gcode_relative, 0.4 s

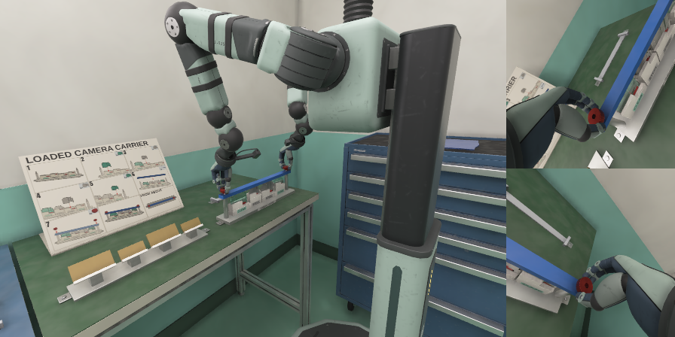R 400 -197 116, 0 1 -100, 96 -29 -1, 23, tips 11 21 104, 21 56 106, 6 56 105, -8 36 46. L 402 160 116, -1 1 -100, -96 30 1, 23, tips 12 -22 104, 20 -57 106, 6 -58 105, -8 -36 47. Base. Camera -204 680 391, 65 -72 -25, -75 -66 -4

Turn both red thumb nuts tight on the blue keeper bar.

T1 G91 G1 X1.0 Y0.4 Z0.4 A-0.2 B0.0 C-35.6 S7.8
T2 G91 G1 X0.4 Y-0.5 Z0.1 A-0.5 B-0.3 C-35.9 S8.1
T2 M100 (thumb) -0.9 0.3 0.7
T2 M100 (index) 0.0 1.3 0.5
T2 M100 (middle) 0.5 1.0 0.0
T2 M100 (ring) -0.5 -1.0 -0.4
